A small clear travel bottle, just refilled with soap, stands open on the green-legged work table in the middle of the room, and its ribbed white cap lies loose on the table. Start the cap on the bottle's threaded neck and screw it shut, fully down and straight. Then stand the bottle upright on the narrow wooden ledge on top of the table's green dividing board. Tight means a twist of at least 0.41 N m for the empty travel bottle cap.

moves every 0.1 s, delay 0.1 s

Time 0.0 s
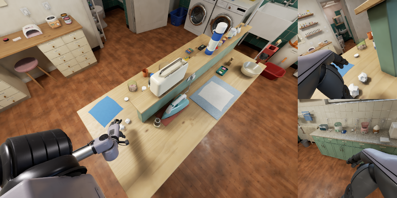C559 R640587208531578554570520431096t515488623i526605624m505606625r484606622l460602603e567511140 L453699311517593532534525409096t515512623i526395624m505394625r484394622l460398603e382631240

hold
B500503502
B500510506
B501520512
B501530519
B501540524
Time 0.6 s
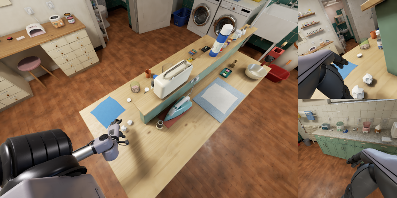C560 R640591204531578554570520431096t515488623i526605624m505606625r484606622l460602603e567515134 L453703307517593532534525409096t515512623i526395624m505394625r484394622l460398603e383634236

B500548529
B500554533
B500559536
B500564539
B500566540
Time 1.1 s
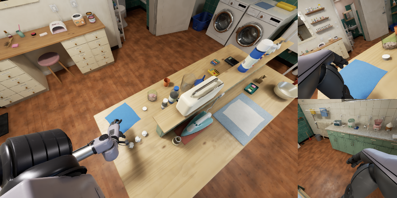C559 R641586213530578555571520433096t515488623i526605624m505606625r484606622l460602603e571510139 L451698311516593533536525410096t515512623i526395624m505394625r484394622l460398603e385630238

B500568542
B500565541
B500564539
B500560536
B500555534
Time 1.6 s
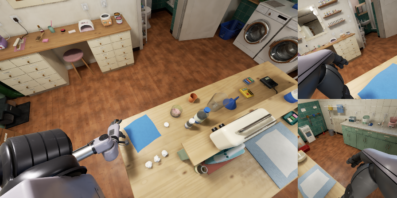C559 R641587211530578554571520432096t515488623i526605624m505606625r484606622l460602603e570510138 L452699311516593532535525410096t515512623i526395624m505394625r484394622l460398603e385631238

B500548530
B500541525
B501532520
B501523514
B500512508
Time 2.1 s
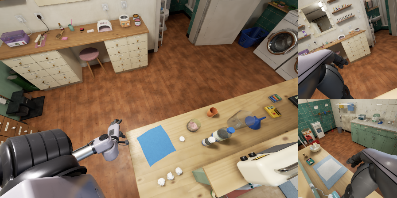C559 R641587208530578554571520432096t515488623i526605624m505606625r484606622l460602603e569511137 L452699308516593532535525410096t515512623i526395624m505394625r484394622l460398603e384631237

hold
hold
hold
hold
hold
hold
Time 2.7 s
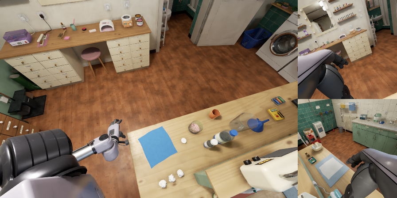C559 R642587208531578554570520432096t515488623i526605624m505606625r484606622l460602603e569511139 L454699309516593532535525410096t515512623i526395624m505394625r484394622l460398603e384631238

R500503500502502502500
R500509499506505505500
R499516498511508509500
R498521497515511513500
R498526497518515517500
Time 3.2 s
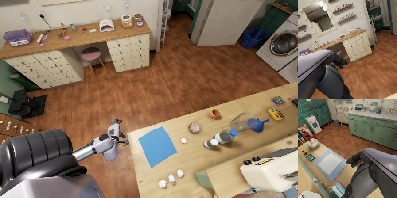C559 R642592208528574561561535429096t515488623i526605624m505606625r484606622l460602603e572514137 L454699309516593532535525410096t515512623i526395624m505394625r484394622l460398603e384631238

R497530497521518520500
R496534496523521523500
R496537496525523526500
R495537496526525528500
R494538495526527530500
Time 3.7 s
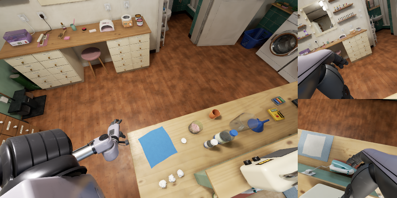C559 R640609207528555579508580441096t515488623i526605624m505606625r484606622l460602603e579536124 L454699309516593532535525410096t515512623i526395624m505394625r484394622l460398603e384631238

R494539494526528531500
R495536494525527531500
R495536492524527532500
R496534491522525530500
R496533491520523528500
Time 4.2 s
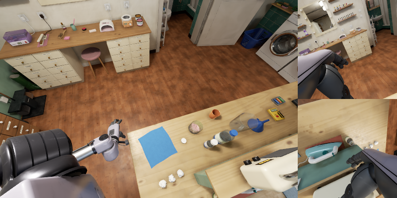C559 R638629203544537582439579497096t515488623i526605624m505606625r484606622l460602603e577568113 L454699309516593532535525410096t515512623i526395624m505394625r484394622l460398603e384631238

R496529490518521525500e484546491
R496525490515517521500e481546493
R496521493512514517500e486533496
R498515494508510512500
R499510496506506508500
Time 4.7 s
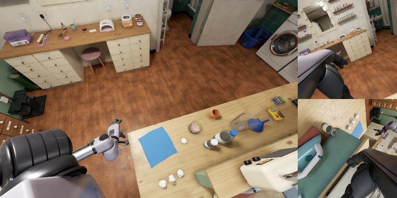C559 R636642198556535575419543540096t515488623i526605624m505606625r484606622l460602603e569590108 L454699309516593532535525410096t515512623i526395624m505394625r484394622l460398603e384631238

R499505498503503504500
hold
hold
hold
R499501500502502502500t500502501i500498501m500498500r500498500l500499501 L501501501503499498500t500498501i500502501m500502500r500502500l500501501
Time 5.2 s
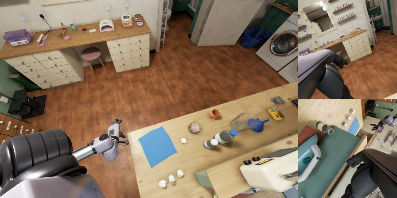C559 R636644197557535574419536545096t515488623i526605624m505606625r484606622l460602603e567594108 L454699309516593532535525410096t515512623i526395624m505394625r484394622l460398603e384631238

R499503501506504505500t500505501i500495501m500495500r500495500l501497502 L502502502507498496500t500495501i499505501m500506500r501506500l501504502
R498506501511508510500t500504501m500495500 L502504501511497494500t500492501i499508501m500509500r501509500l501506503
R497508501515512514500t500504501i500495500m500495500r500495500 L503505502516498493500t500493501m500505500r500505500l501507503
R495511500518514518500t500505501i500498500m500499500l501497501 L507506499518501493500t500494500i500504500m500505500r500505500
R493513499519514520500t500512502i500495501m500498500 L510506496517505494500t500497500i500501500m500501500r500504500l500501500
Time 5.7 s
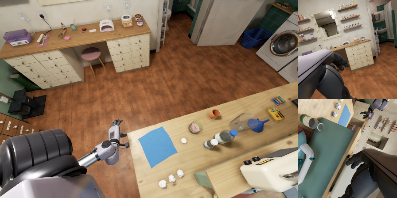C559 R635647197562533572422512561091t515493624i525599625m505600625r484600622l461598605e562602108 L455700311524583550540539417086t515504624i525403626m505402625r485402622l462405607e390632227

R490515499520514521500t500501500i500499500m500499500 L512505495516509496500t500487501i500506501m500504500l500501501
R489516498520514522500t500504501i500496501m500497500 L515505494514513498500t500499500i500502500
R487518497520514523500t500495499i500502499m500499500 L519506494512516500500t500493500i500503500l500501501
R485519497519513523500 L522506496511517502500t500506499i500499499
R484519496519512523500 L524505497510519503500
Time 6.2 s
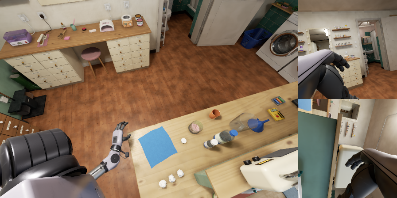C559 R629656196566534567448456573084t515498625i525596626m505598625r485599622l462593608e549618110 L465703309541567562523558422074t515496625i525407626m505406625r485405622l462406607e404635214

R484518496519511523500i500501500 L526503498509521504500
R483519495520511523500 L529502500508522505500t500502500i500499500
R482518495520511523500 L531501500508523505500
R482519494520511523500 L534500500509524506500
R482519493520511523500 L537499500509524506500
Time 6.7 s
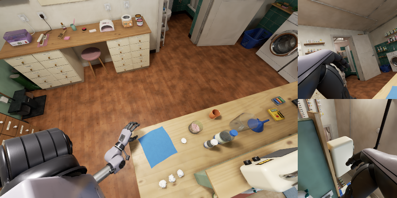C559 R619666193564538567492417555088t515495625i525598625m505598625r485599622l462593608e531630114 L481704307559562552486571431080t515501624i525406625m505406625r485405622l462407607e411640217

R483518494521511522500 L541498499509525507500
R483519494522512522500 L544497498509526507500
R484520494522512521500 L544497495509525507500
R485520495522512520500 L545497493510526507500
R485521496522512520500 L547498490510527508500
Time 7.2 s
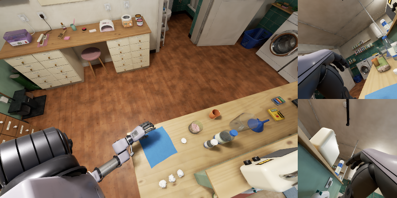C559 R610677189563537568538409514088t515495625i525598625m505598625r485599622l462593608e514638121 L505704305569564532449575459080t515501624i525406625m505406625r485405622l462407607e417647228

R485522497523512520500 L548499488510527509500
R485524499523513519500 L547502485509526510500
R486526501523514518500 L546503484509526511500
R486527505523513518500 L545503485509525512500
R485528509524513518500 L545504485510523513500
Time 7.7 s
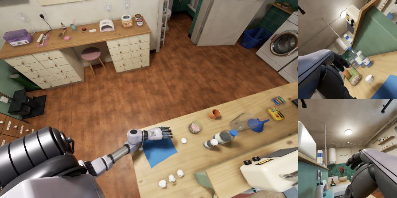C559 R602690189568530567565433463088t515495625i525598625m505598625r485599622l462593608e500644133 L531706296566575512425566503080t515501624i525406625m505406625r485405622l462407607e428653243

R484530513524514518500 L545504487511522514500
R484529517523513517500 L542502490511520515500
R484528522522512516500 L541500494511517515500
R485524523519510514500 L536497497510513513500
R488518518514507511500 L526496499508509510500
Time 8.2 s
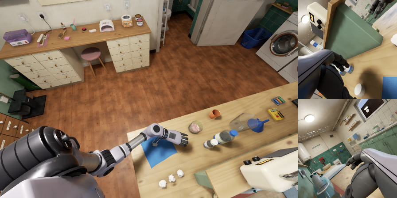C559 R594706198576523561565481427088t515495625i525598625m505598625r485599622l462593608e491649150 L554708290546589509418538542080t515501624i525406625m505406625r485405622l462407607e448655256

R493511511508504507500 L515496500505506506500
R497505505 L507498499502503503500
hold
R499500500500500500500
hold
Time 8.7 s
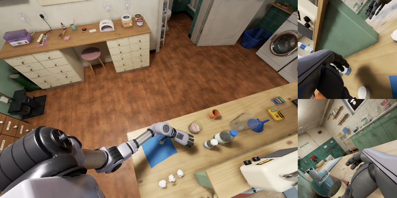C559 R591710202577523559562494422088t515495625i525598625m505598625r485599622l462593608e489650157 L559707290539591512418528550080t515501624i525406625m505406625r485405622l462407607e456654260

R500500500
hold
hold
R500500499
hold
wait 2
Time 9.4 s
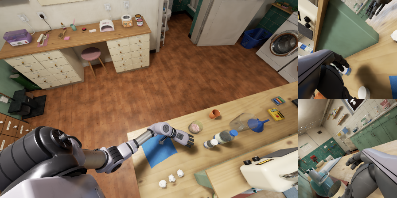C559 R591710202577523559562494422088t515495625i525598625m505598625r485599622l462593608e489650157 L559707290539591512418529550080t515501624i525406625m505406625r485405622l462407607e456654260

R503501502t500501500i500498500m500498500r500498500l501497501 L502503501499500502500t500498500i500502500m500502500r500502500l500502501
R507502504t500504500i500495500m500495500r500495500l501494502 L505506502498500505500t500495500i499505500m500505500r500505500l501504502
R513504509501500499500t500508500i499492500m500491500r501492500l502492501 L509511504497500510500t500492500i499509500m500508500r501508500l502507502
R518505514502500498500t500510500i499490500m500490500r501490500l502492500 L512516505496500515500t500490500i499510500m500510500r501510500l502509501
R522507517502500498500t500510500i499489500m500489500r501489500l500498499 L515519507495500518500t500489500i499511500m500511500r501511500l502510500
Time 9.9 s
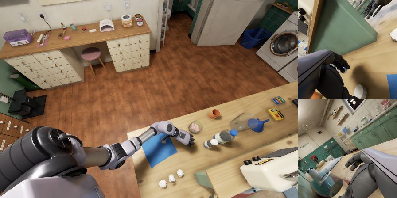C559 R595711205577522560562495422075t515501625i525592625m505592625r485593622l464584610e492651159 L561712291528596508415521549068t515495624i524412625m505412625r486412622l464413609e461653263

R523507518502500498500t500510500i499489500m500489500r501489500l500498500 L514520507494500518500t500499500i500501500m500501500r501506500l501504500
R522506517502500498500t500509500i500495500m500495500r500495500l500498500 L511519505496500515500t500491500i500505500m500502500r501506500l501504500
R520505516t500502500i500496500m500495500r500495500 L507518503497500511500t500501500i500502500m500502500r500501500l500502500
R518503514t500502500i500498500 L503517501498500506500t500497500i500505500m500505500r500503500
R517502513500500500500m500499500 L501515501t500497500i500502500m500501500l500501500
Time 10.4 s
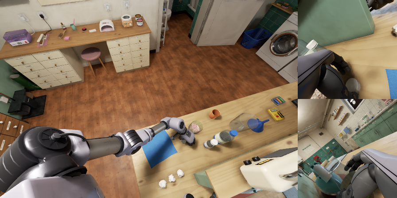C559 R607714214578517560562495421052t515512625i523580626m505580625r486581622l465579609e505655169 L566722294501600500412501548051t515486625i523421625m505419625r486421622l465422609e479644277

R514502511t500512498i500494499m500497499 L499511501500500501500t501483498i499508499m500503499
R512501510t500501500i500499500m500499500 L499507501t500499500i500501500m500502500
R509501507t499500500 Lt500499500i500501500m500501500
R505501504t500496500 Lt499507500i500497500m500501500
Rt500499500m500501500 Lt499504500
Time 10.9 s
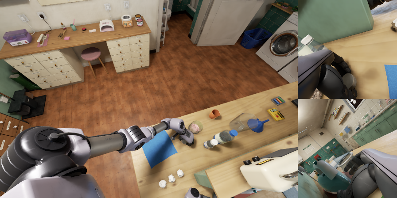C559 R613715219578517560562495421047t515516625i523577625m505578625r486579622l465579609e513655175 L566727294500600500412500548042t515480624i523425625m505422625r487423622l465422609e483640281

Ri500501500 Lt500504500
Lt500503500
hold
Rt500502500i500498500m500498500r500498500l500499500 Lt500500501i500501500m500501500r500502500l500501500
Rt500505500i500495500m500495500r500495500l501496500 Lt500496500i500504500m500504500r500505500l501504500
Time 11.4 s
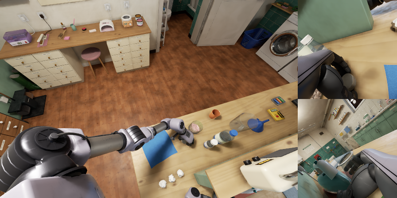C559 R614715220578517560562495421048t515515624i523578625m505579625r486579622l465579609e513655176 L566727294500600500412500548045t515484624i523423625m505423625r487423622l465422609e483640281

Lt500495500
Rt500505500i500495500m500495500r500495500l501496500 L500501499t500495500i500504500m500504500r500505500l501504500
Rt500504500i499495500m500495500r500495500l501496500 Lt500495500i500504500m500504500r500505500l501505500
Rt500504500i500495500m500495500r500495500l501496500 Lm500504500r500505500
Rt500504500i499495500m500495500r500495500l501496500 Lt500494500i500504501m500504501r500505500l501505500
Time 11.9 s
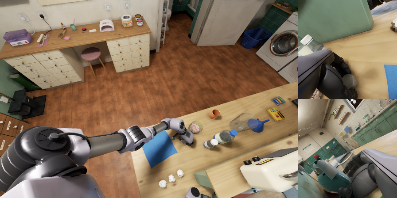C559 R613715220578517560562495421034t515522624i523571626m505571625r487572622l466573609e513655176 L566727294500600500412500548037t515482625i523429625m505429625r487431622l467429609e483640281

Rt500499500i499495500m500495500r500495500l501495500 Lt500494500i500504501m500504501r500505500l501505500
Ri499495500m500495500r500495500l501495500 Lt500494500i500504500m500505500r500505500l501505500
Ri499494500m500495500r500495500l501495500 Lt500499500i500504500m500500499r500505500l501505500
Ri499494500m500495500r500495500l501495500 Lt501485497i499507498m500504499r500503500l501504500
Ri499494500m500495500r500495500l501495500 Lt502472492i499513496m500507497
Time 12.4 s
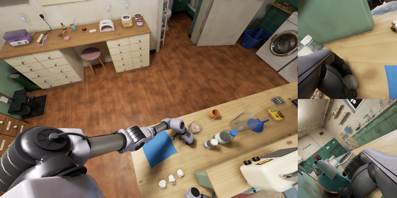C559 R614715220578517560562495421027t515521624i522563626m505563625r488564622l468566609e513655176 L566726294500600500412500548032t515480625i522433626m505432625r488438622l468436609e483640281

Ri500500499m500495500r500495500l500501500 Lt504463487i499518494m500510497
Rm500495500r500495500l500502500 Lm500511496
Ri500502500m500495500r500495500 Li498519494m500513496r500501500l500501500
Rm500495500r500494500
Ri500501500m500495500r501494500 Li498520493
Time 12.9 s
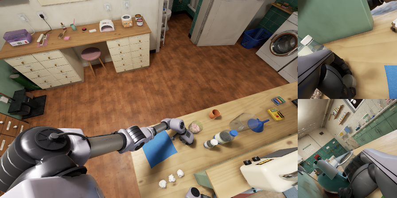C559 R614715220578517560562495421023t515521625i522562625m505556625r488556622l468566610e513655176 L566726294500600500412500548028t514476624i522433626m505431626r488439622l469438609e483640281

Rt500508499i500497499m500499499r500498500l500499500
Rt501519496i499492497m500498498l500498500
Rt501518496r500500499
Rt501512497i500494498m500498499r500497498l500497499
Rt500509498i499493499m500497499r500494497l500496499
